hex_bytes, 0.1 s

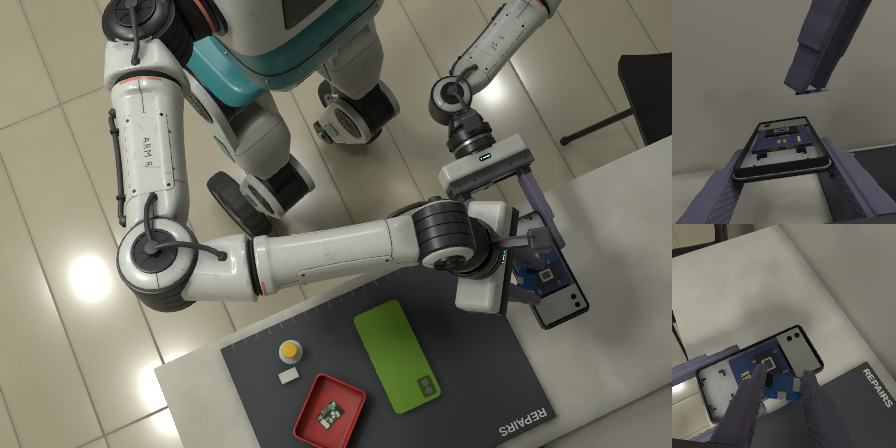R 260 1034 190, 56 83 -4, -17 6 -98, 37. L 279 1107 242, 41 1 -91, -91 0 -41, 76. Camera 1218, 0 97 25, 100 0 0

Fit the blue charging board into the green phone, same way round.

7DF7807FA72980396DC1B80080080080080080087F
